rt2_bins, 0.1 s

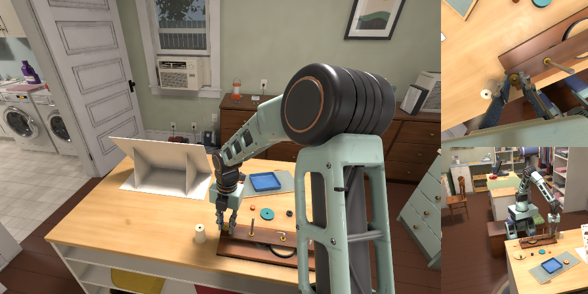R 473 91 80, 0 0 -100, -42 -91 1, 25. Base. Camera 10 131 684, 85 -4 -52, -4 -100 0

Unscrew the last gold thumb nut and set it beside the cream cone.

0 128 128 128 128 128 172 229 128 128 128
